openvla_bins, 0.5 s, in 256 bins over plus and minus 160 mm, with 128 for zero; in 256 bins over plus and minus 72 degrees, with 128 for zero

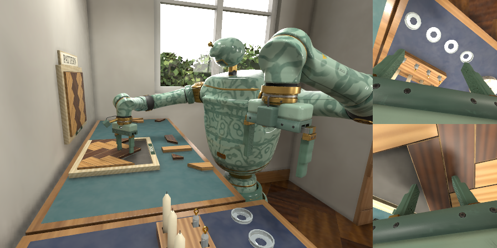R -281 114 954, -3 97 22, -87 -14 47, 64. L 178 74 431, -2 97 23, 58 20 -79, 110. Base. Camera 378, 3 -97 -23

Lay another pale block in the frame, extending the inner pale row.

164 105 107 128 136 130 148 128 128 128 128 128 128 255 128 128 128
